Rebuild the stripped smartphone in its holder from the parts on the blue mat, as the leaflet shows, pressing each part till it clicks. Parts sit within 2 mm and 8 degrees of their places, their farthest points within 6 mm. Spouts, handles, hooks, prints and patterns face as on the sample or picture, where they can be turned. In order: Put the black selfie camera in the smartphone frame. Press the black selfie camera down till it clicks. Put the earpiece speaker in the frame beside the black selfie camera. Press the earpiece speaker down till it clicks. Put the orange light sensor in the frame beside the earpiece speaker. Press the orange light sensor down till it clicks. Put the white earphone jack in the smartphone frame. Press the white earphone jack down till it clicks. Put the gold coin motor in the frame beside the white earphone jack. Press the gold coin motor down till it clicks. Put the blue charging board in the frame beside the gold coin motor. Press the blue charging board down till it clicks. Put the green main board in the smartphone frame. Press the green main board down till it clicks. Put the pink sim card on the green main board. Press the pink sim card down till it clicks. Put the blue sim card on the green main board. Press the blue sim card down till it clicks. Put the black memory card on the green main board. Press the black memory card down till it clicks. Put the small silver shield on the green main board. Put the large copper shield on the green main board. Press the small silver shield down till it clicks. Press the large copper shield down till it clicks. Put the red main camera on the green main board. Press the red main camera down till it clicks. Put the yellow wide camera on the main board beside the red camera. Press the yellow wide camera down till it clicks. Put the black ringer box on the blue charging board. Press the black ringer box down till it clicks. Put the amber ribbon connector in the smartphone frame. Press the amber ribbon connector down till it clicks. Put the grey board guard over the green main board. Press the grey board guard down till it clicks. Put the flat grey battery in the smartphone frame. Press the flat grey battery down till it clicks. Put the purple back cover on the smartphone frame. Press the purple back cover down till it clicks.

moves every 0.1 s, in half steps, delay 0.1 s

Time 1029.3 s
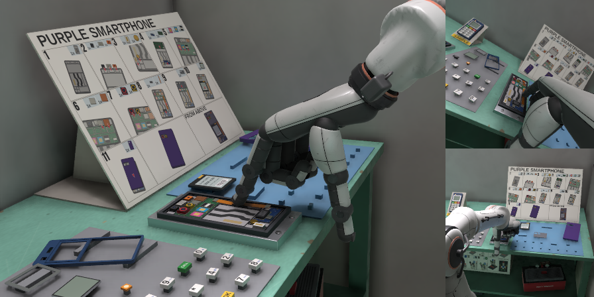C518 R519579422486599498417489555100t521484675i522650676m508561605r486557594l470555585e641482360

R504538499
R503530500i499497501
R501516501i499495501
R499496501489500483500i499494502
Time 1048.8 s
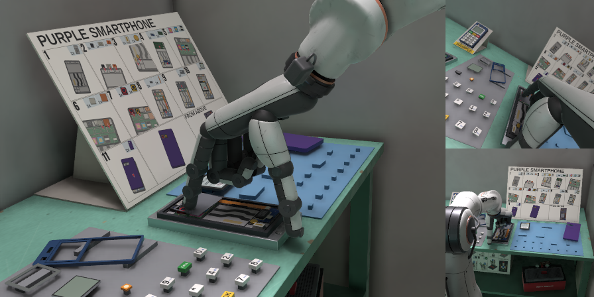C518 R501575417492600494416497553099t522485675i522649676m508562606r486557594l470556584e627481369

hold
R501494501i500499500
R501486501500500497500
R505476511502500493500
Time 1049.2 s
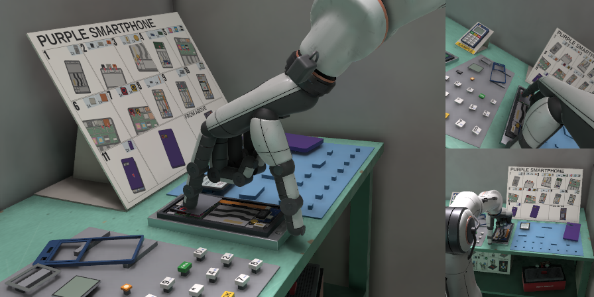C518 R502575417493600494415497553099t522485675i522648676m508562606r486557594l470556584e627481369

R509470521503500489500i500501500
R514474529505498487500
R514482529505498487500
R511490523504500490500
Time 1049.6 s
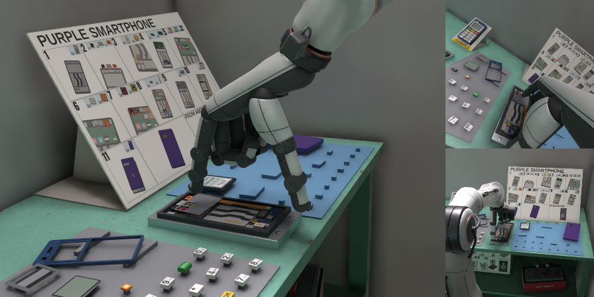C518 R505569423502600496415504552099t522484675i522649676m508562606r486557594l470556584e625481369

R507496513503500494500
R506498506
R503498503
hold
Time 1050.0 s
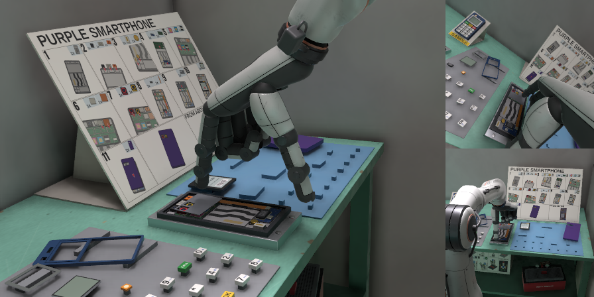C518 R506569425504600498415505552099t522484675i522649676m508562606r486557594l470556584e625481370

Rt500504501i500496501
hold
hold
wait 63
R495506486497500506500
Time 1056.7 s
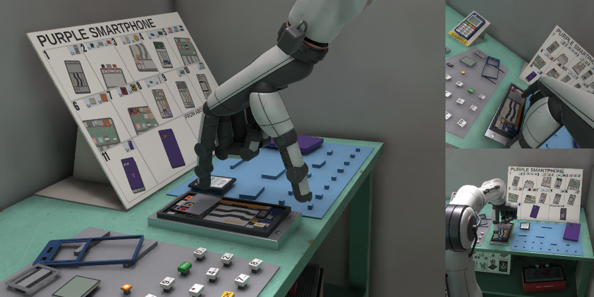C518 R506569425504600498415505552093t522488676i522645677m508562606r486557594l470556584e625481370

R488514473495500513500t500496499i500504499
R485522470495500515500
R488526476494500514500
R495524486496500510500
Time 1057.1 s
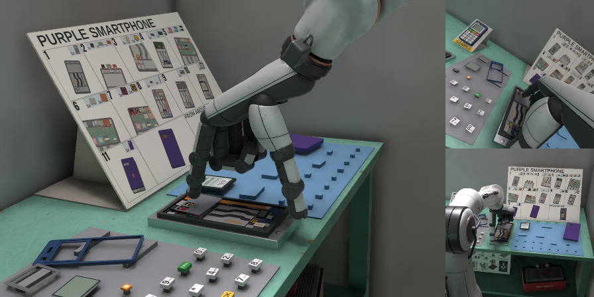C518 R502572419496600495415499552099t522485675i522648676m508562606r486557594l470556584e626481369

R499516496
R501508499
hold
hold
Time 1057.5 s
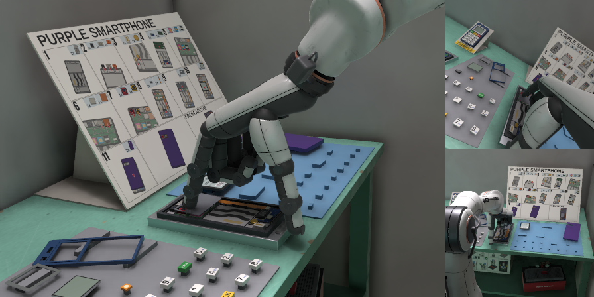C518 R502575418493600493415497552100t522484675i522649676m508562606r486557594l470556584e627481369

hold
hold
Ri500499500
hold
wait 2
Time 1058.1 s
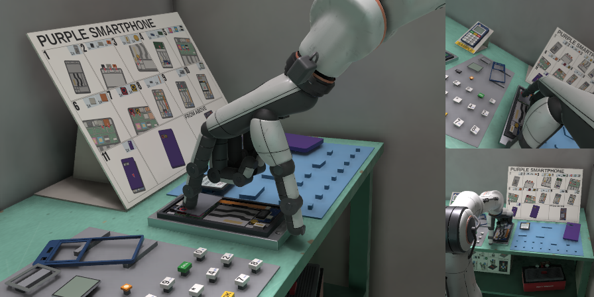C518 R502576418493600493415497552100t522484675i522649676m508562606r486557594l470556584e627481369

R503500500500498500500
Ri500498500
R503500500499498499500
Ri500497501
R501494499i500497501
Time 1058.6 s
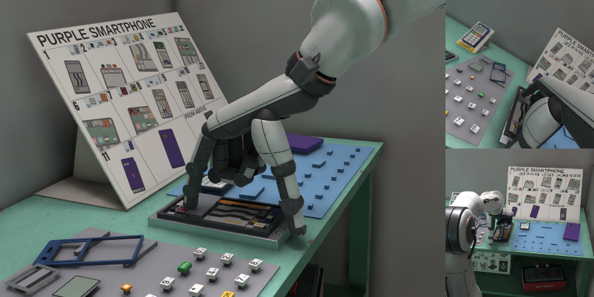C518 R502576418493600493414498551099t522484675i522648675m508562606r486557594l470556584e627481369

R501488499i500495502
R505478511503500494500i500494502
R512466527507500485500i500501500
R516468531506500483500i500504499
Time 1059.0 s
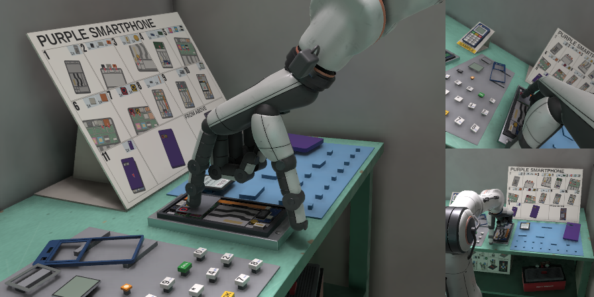C518 R503572420496600495414500551096t522484675i522643678m508562606r486557594l470556584e626481369

R515480527505500487500i500505499
R510492516503500492500
R504496507i500501500
hold
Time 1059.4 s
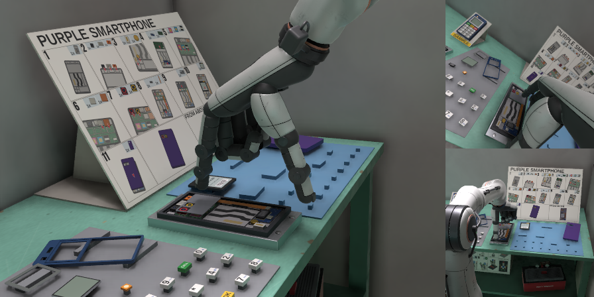C518 R506569424505600498414505551099t522484675i522648676m508562606r486557594l470556584e625481370

Rt500504501i500499500
Ri500497501
Ri500497501
hold
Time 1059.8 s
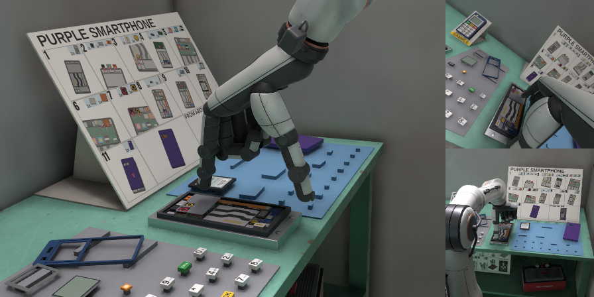C518 R506569425505600498414505551094t522488676i522644678m508562606r486557594l470556584e625481370

hold
hold
R507506510497500506500t500498500i500503499
R511514520495500513500t500496499i500504498
R514524523494500517500
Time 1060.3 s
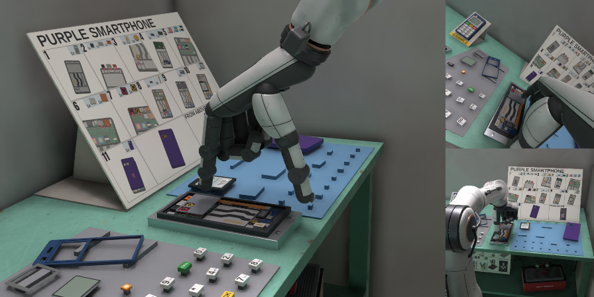C518 R507570427501600496414503551096t522486676i522645677m508562606r486557594l470556584e626481369

R514528520495500515500
R510524513497500508500
R504516504
hold
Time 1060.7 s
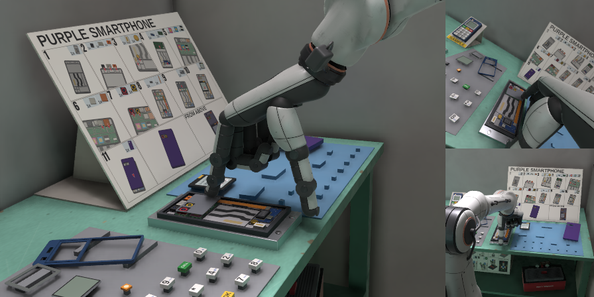C518 R508575429494600493414498551096t522484675i522642678m508562606r486557594l470556584e626481369

R501502499i500507498
R501502499500500500500i500508497
Ri500508497
Ri500506498
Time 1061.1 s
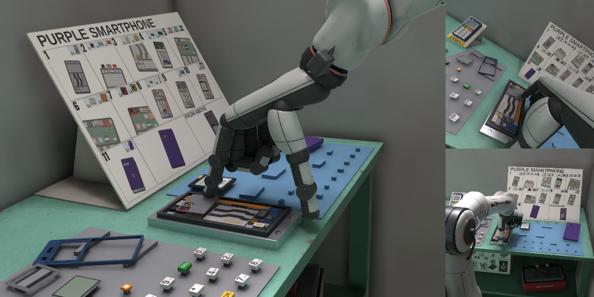C518 R508576429493600493414497551098t522484675i522646677m508562606r486557594l470556584e627481369

hold
Ri500506497
Ri500501499
R500500500i500498500
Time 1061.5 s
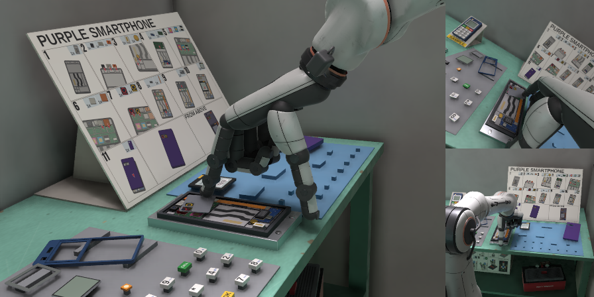C518 R508576429493600493414498551099t522484675i522648676m508562606r486557594l470556584e626481369

hold
hold
Ri500504499
hold
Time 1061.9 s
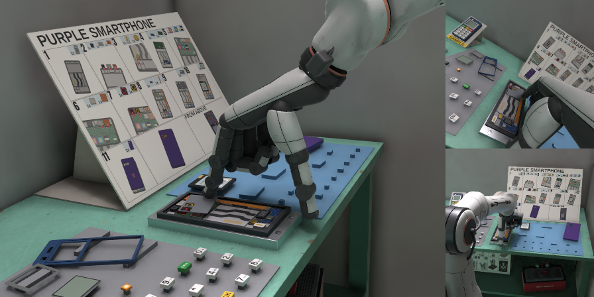C518 R508576429493600494414497551098t522484675i521645677m508562606r486557594l470556584e626481369

Ri500505498
hold
Ri500503499
hold
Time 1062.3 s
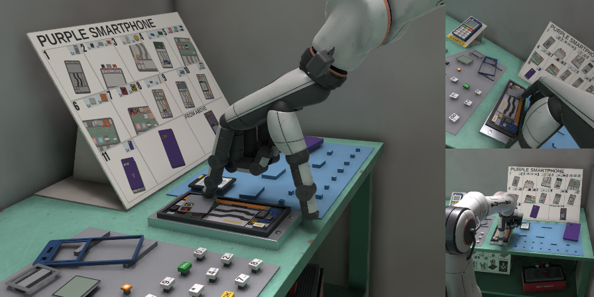C518 R508576429493600493414497551099t522484675i521647677m508562606r486557594l470556584e626481369

Ri500504498
hold
hold
R502500496500504500500
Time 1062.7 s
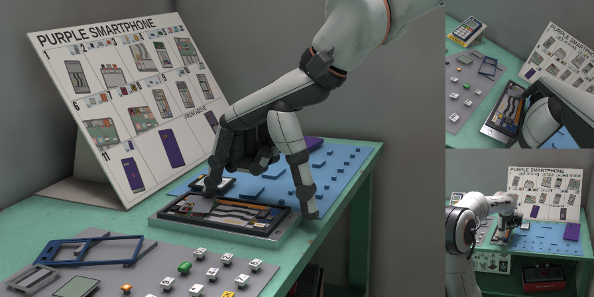C518 R508576429493600493414497551099t522484675i521647676m508562606r486557594l470556584e626481369

R502500493500510500500
R499500490499514499500
R499500490499514499500
R500500489500514500500i500505498
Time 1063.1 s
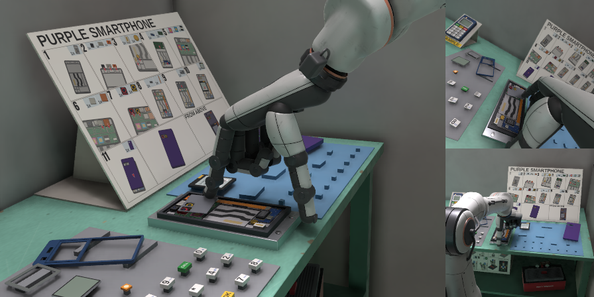C518 R507576427492600494419498559099t522484675i521647677m508562606r486557594l470556584e628481368

R500500489500514500500
R497500489499514499500
R497500491500514497500i500505498
R497500491501512499500
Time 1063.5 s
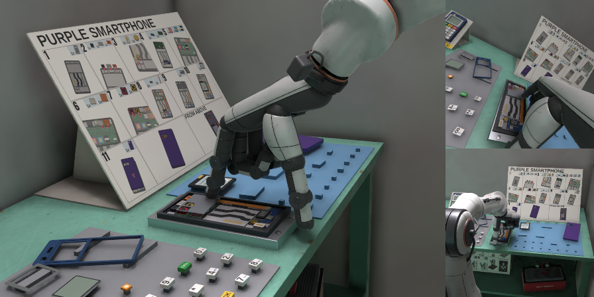C518 R507576425492599494425498566099t522484675i522648676m508562606r486557594l470556584e629481368

R497500494500510500500
Ri500505498
hold
R503498500i500505497
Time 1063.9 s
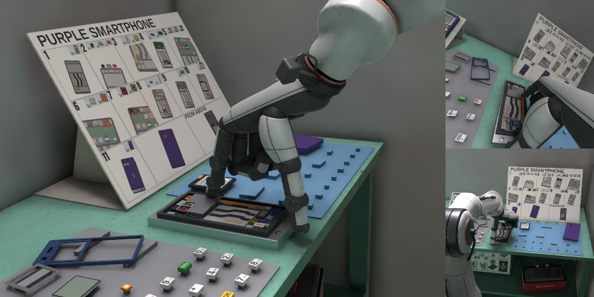C518 R506576424491600495429497570100t522484675i522649676m508562606r486557594l470556584e629481368

R503494500
R501490499i500505497
R499486499500500497500i500502499
R489474491502500490500i500501500
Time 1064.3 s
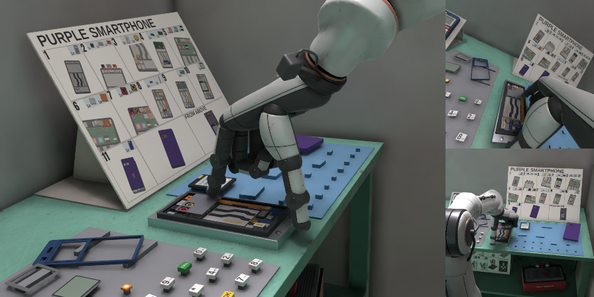C518 R507575424492600495429498570099t522484675i522648676m508562606r486557594l470556584e629481368

R479464484502500482500i500501500
R479472484503500483500
R485486487500500489500
R493494493500500494500
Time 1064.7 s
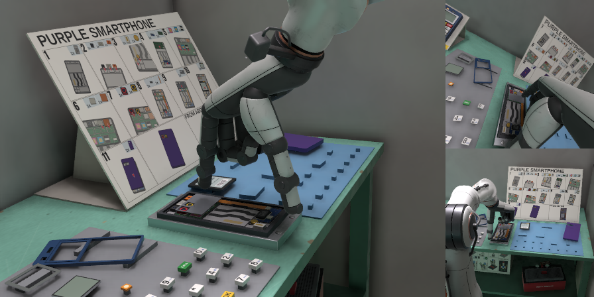C518 R503569421503600497429504571099t522484675i522648677m508562606r486557594l470556584e624481370

hold
hold
Rt500504502i500497501
hold
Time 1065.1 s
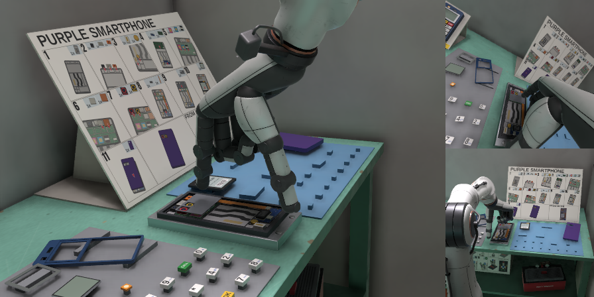C518 R503569421504600497429505571099t522484675i522647677m508562606r486557594l470556584e623481370

hold
hold
hold
hold
R507500490499498501500t500496499i500504499
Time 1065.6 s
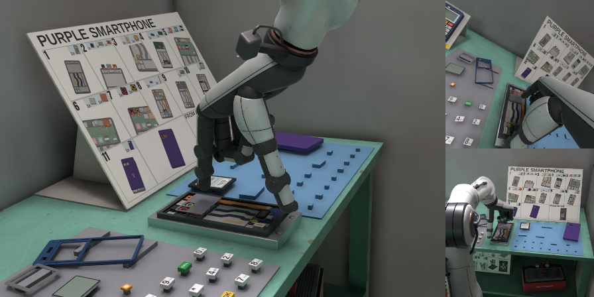C518 R503569421504600497429505571093t522488676i522644678m508562606r486557594l470556584e623481370

R513502479497494503500
R519506465493490504500
R525508460490488507500
R523512467491490505500
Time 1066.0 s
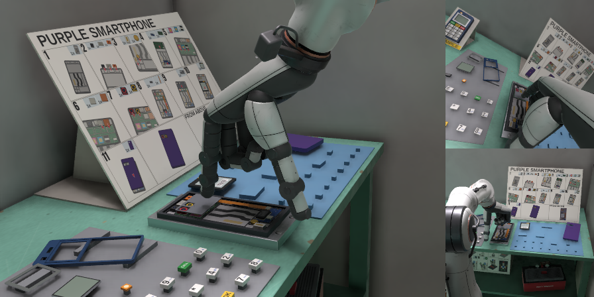C518 R505570415502600493426506567098t522485675i522646677m508562606r486557594l470556584e627481369

R516516479493492504500
R507520490
R503520497
R500510500
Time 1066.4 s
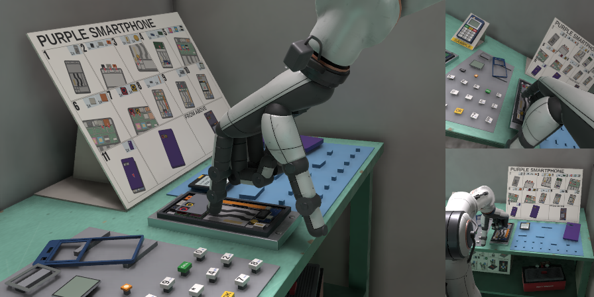C518 R508574410500599490422506563098t522484675i522646677m508562606r486557594l470556584e631481367

hold
hold
R499500501
R497500503
R497498503
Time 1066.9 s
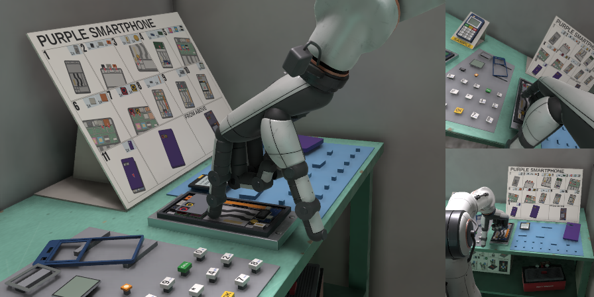C518 R508575410500599490422507563098t522484675i522646677m508562606r486557594l470556584e631481367

R497498503
R497498503
hold
hold
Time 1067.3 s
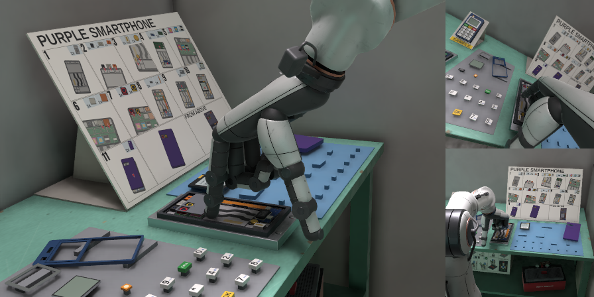C518 R507575411500599489422507563098t522484675i522646677m508562606r486557594l470556584e630481368

hold
Rt500501500i500498500
R500498500t500507502i500492502m500500498r500500499l500500499
Rt500501500i499500500m501500500r500500501l500500501
Rt500502500r500500501l500500501
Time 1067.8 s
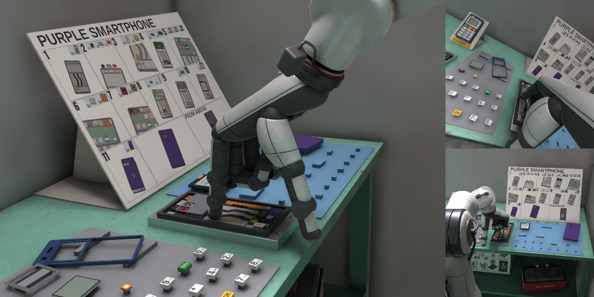C518 R507575411500599490422507563090t522488676i522637680m508562605r486557593l470556584e630481368

Ri500510497m500500501r500500501l501500500
Ri500503499
hold
R499498501
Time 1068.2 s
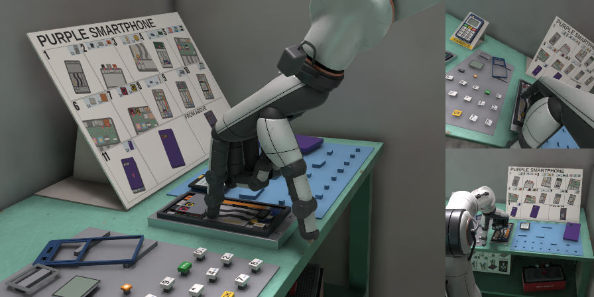C518 R507575411500599490422507563092t522489676i521642678m509562605r486557594l470556584e629481368

R497498503
hold
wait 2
R499500501
R497500503
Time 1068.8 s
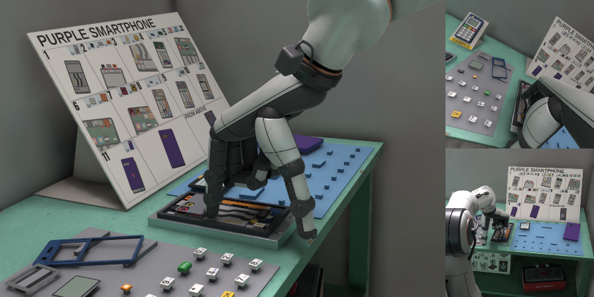C518 R506574411500599490422507563092t522489676i521642678m509562605r486557594l470556584e629481368

R497498503
hold
hold
hold
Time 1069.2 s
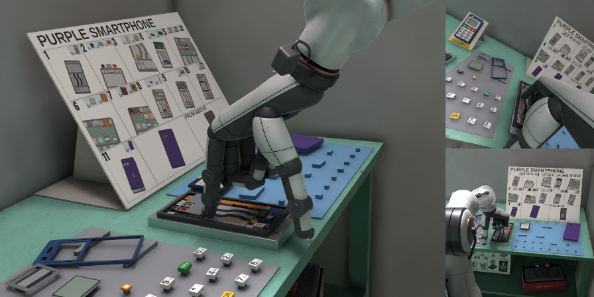C518 R506574412500599489422507563092t522489676i521642678m509562605r486557594l470556584e628481368

R499500501
R497500503
hold
hold
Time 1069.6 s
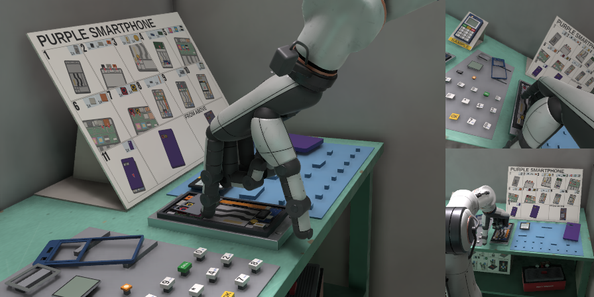C518 R505575412500599489422507563092t522489676i521642678m509562605r486557594l470556584e628481369

R500498500
hold
hold
hold
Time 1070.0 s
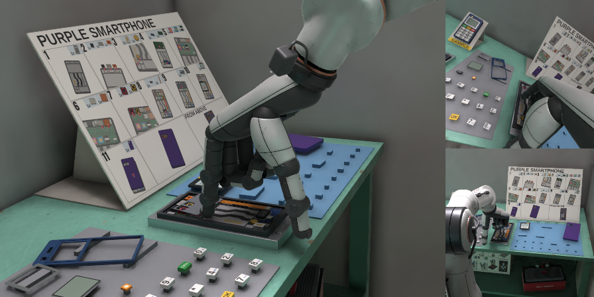C518 R505575412500599490422507563092t522489676i521642678m509562605r486557594l470556584e627481369

R510496502500498500500
R518494505500494500500
R522494515501492501500
R521498525500492500500
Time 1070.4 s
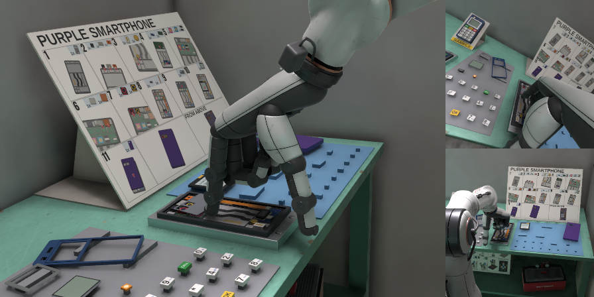C518 R507574413500599490421506560092t522489676i521642678m509562605r486557594l470556584e629481368

R516498529499492501500
R515500530500490500500
R512500527500492500500
R507500524500494500500
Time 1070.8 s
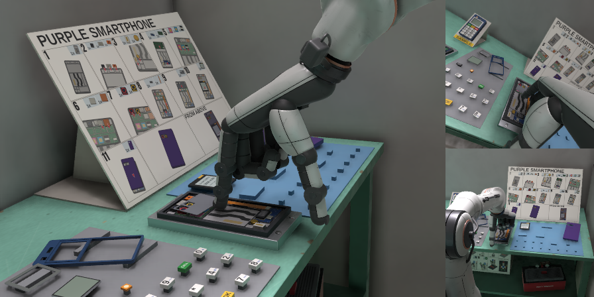C518 R511574419501599490416506555092t522489676i521642678m509562605r486557594l470556584e630481367

R504500518500496500500
R503502511500498500500
hold
hold
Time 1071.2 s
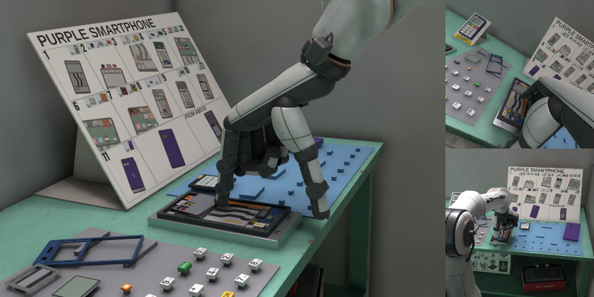C518 R511574422501599490415506552092t522489676i521642678m509562605r486557594l470556584e629481368

hold
R501498501
R500498503
hold
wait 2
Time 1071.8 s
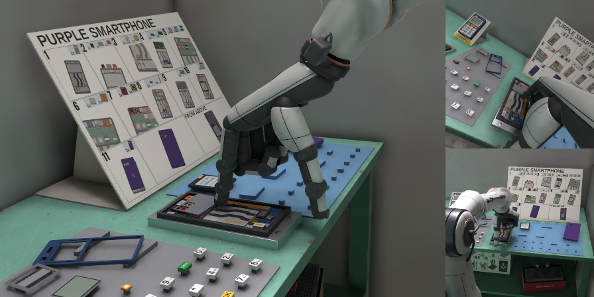C518 R511574423501599490415506552092t522489676i521642678m509562605r486557594l470556584e628481368

R501500501
hold
hold
R501498501
